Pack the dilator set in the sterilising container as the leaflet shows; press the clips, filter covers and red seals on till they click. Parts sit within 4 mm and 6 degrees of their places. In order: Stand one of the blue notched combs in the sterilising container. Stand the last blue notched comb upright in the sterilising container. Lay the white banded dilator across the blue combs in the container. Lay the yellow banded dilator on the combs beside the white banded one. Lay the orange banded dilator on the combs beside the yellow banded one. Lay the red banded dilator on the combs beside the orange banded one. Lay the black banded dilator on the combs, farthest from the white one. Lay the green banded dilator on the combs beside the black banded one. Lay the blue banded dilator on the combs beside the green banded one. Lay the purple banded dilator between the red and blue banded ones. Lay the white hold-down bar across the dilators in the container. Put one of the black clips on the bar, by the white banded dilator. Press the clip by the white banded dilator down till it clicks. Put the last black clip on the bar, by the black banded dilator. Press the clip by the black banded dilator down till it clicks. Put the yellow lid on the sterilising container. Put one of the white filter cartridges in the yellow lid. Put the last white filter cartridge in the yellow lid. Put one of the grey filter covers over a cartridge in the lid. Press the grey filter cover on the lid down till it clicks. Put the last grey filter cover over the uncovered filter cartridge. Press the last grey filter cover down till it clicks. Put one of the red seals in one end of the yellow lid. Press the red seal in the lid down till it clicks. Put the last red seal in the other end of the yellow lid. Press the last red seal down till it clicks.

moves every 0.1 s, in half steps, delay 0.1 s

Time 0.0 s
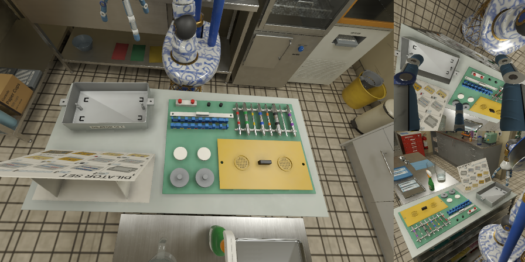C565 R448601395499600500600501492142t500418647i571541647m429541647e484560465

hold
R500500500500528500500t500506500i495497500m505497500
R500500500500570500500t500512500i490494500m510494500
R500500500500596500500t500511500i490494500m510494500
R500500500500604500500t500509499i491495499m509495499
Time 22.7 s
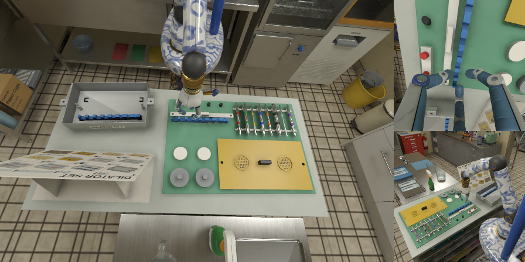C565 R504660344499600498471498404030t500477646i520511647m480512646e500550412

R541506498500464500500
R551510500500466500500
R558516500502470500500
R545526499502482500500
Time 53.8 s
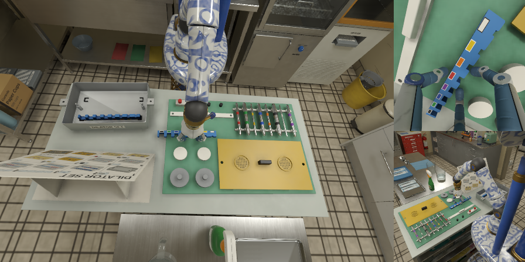C565 R506678325498599511504511401050t500467647i529516647m472517646e508562380

R500498500508500501500i499500500
hold
hold
hold
hold
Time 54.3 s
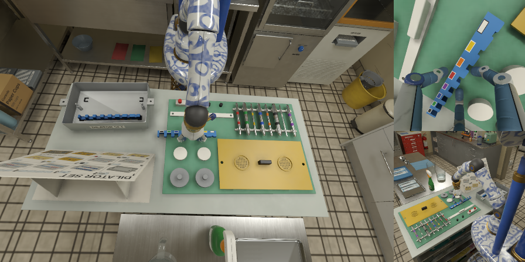C565 R506678325498599516505516401050t500467647i529517647m471517646e508564378

R498502500502500500500
Rt500503500i498499500m502499500
Rt500505500i496498500m504498500
Rt500505500
Rt500505500i495498500m504498500
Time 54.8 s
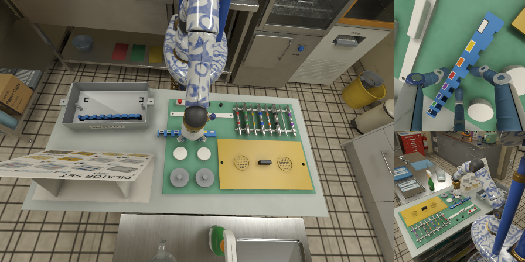C565 R506678325498599517505517402047t500470647i529516647m473516646e508564377

Rt500505500i496498500m504498500
Rt500500499i495498500m504498500
Rt500499499i495497500m499500500
Rt500504499i497498499m502498499
Rt500509498i494496497m506496497
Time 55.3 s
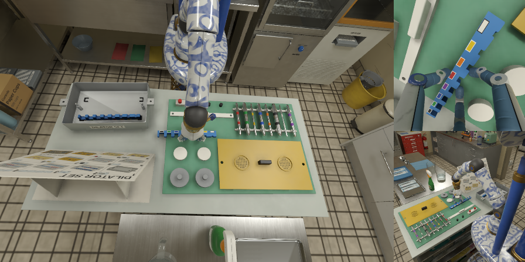C565 R506678325498599517505517402040t500472647i525514647m477514647e507564377

Rt500511497i490495496m510494496
hold
Ri493495497
Ri496495498
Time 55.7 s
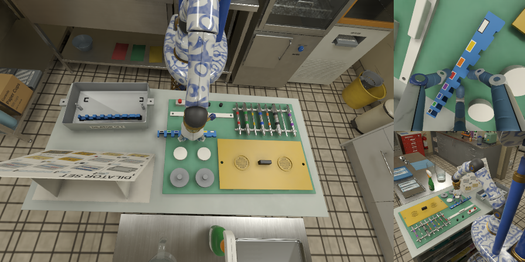C565 R506678325498598517505517402032t500474647i519513645m481513645e508565377

Rm504495498
hold
R500500500498500500500
R499498504484500499500
R497496509469500497500
R498494513465500498500
